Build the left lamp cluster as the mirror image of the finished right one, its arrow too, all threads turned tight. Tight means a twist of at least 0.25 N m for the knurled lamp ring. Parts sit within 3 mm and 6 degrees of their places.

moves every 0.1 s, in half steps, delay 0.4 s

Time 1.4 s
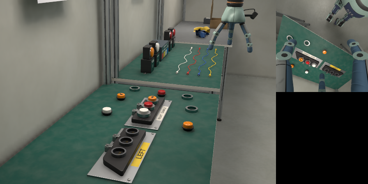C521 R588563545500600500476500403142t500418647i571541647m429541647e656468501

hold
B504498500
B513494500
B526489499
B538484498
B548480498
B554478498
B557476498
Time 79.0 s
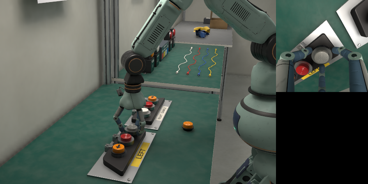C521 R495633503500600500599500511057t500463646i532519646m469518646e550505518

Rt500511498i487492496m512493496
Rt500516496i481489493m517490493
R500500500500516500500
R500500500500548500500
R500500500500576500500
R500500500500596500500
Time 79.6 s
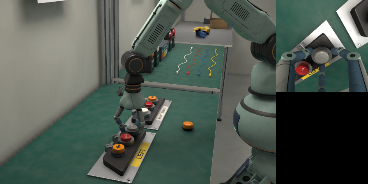C521 R495633503500600500600500510052t500465646i530518646m472516646e550505519

R500500500500604500500
R501500502500610500500
R503500500502610499500
R503500500502610499500
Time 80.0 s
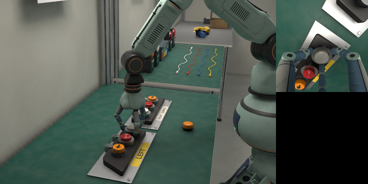C521 R495633503500600500588500452052t500464646i529517646m472516646e550505519

R503502500500608500500
R503500500500610500500
R504500499500610500500
R504502499500610500500i485490494m518491493
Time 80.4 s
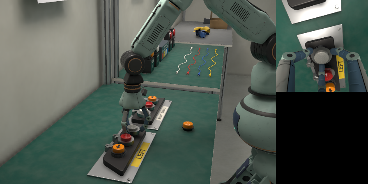C521 R495633503500600500525500403052t500464646i529517646m472515646e550505519

R504500499500608500500
R504500499500608497500
R506500498499608498500
R506502498500608500500i486489495m518492494
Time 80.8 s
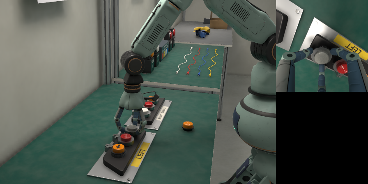C521 R494633503500600500447500415052t500465646i528518646m471516646e550505519

R506500498500608500500
R505500496500608500500
R505502496500610500500i486487494m519490493
R503502495499608498500
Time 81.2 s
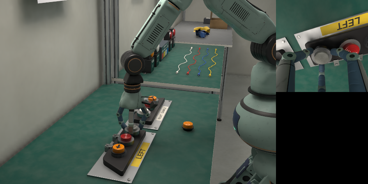C521 R495633504500600500404499471052t500465646i528519646m471516646e550505519

R502500496499608498500
R502500496500610500500
R502502496500608500500
R502502496500610500500i483488493m518488493
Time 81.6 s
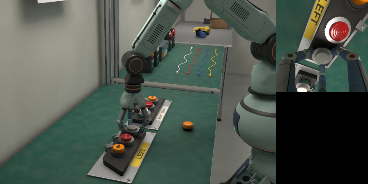C521 R495633504499600500413500549052t500466646i529519646m471518646e550505519

R502500496500610500500
R501500494500608500500
R499502496500608500500
R500502497500610500500
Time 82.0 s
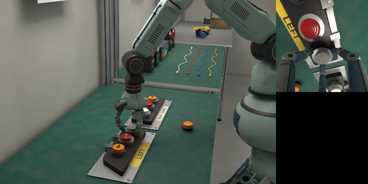C521 R495634504499600500476500597052t500466646i530518646m473518646e550505519

R500500497500602500500
R500500497500588500500i482489494m516488493
R499502498500562500500
R500502500500530500500
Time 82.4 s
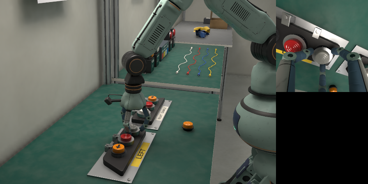C521 R495634503499600500562500578052t500466646i530518646m473518646e550505519

hold
hold
R499498498t500510497i486492496m512492496
R499496498500494500500t500503499i495497499m504497499
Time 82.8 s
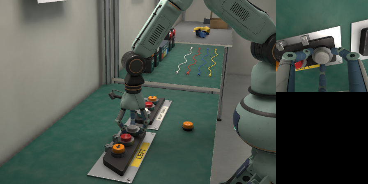C521 R495634503499600501586500551052t500466646i530518646m473517646e550505518

R500494500500470500500t500499500i501500500m499501500
R500490500499440498500t500497500i503501500m498502500
R499488498499416498500t500496500i504501500m497502500
R500492500499402498500t500497500i503501500
R502498499500394500500m496502500
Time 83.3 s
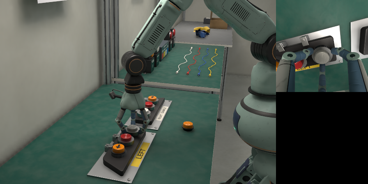C521 R495633503500600501581500559053t500465646i531519647m472517646e550505518

R502500499500394500500t500499500m496501500
R500500500499396498500
R498500501499394498500
R500500500500394500500
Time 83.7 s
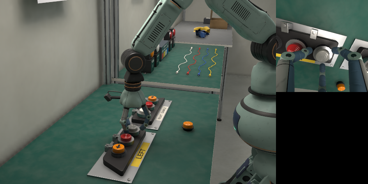C521 R495631503500600500534500594059t500462646i534520647m470519646e551504519

R500500500500394500500
R500500500499396498500
R500502500499398498500
R500506500500406500500
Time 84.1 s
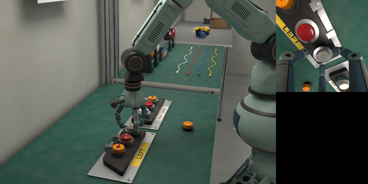C521 R495631503500600500448500586062t500461646i534520647m466520646e551504519

R500512500500426500500
R500514500500456500500
R500512500
hold
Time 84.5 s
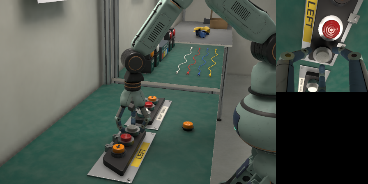C521 R495632503500600500404500527062t500461646i534520647m466520646e551504519

R500502500
R500502500
hold
Rt500504500i496497500m504497500
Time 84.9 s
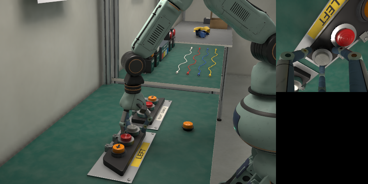C521 R495634503500600500400500508062t500461646i534520646m466520646e550505518

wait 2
Rt500504500i496497500m499500500
Rt500504501i500500501
Ri501500500
Rt500504499i492496498m509495498
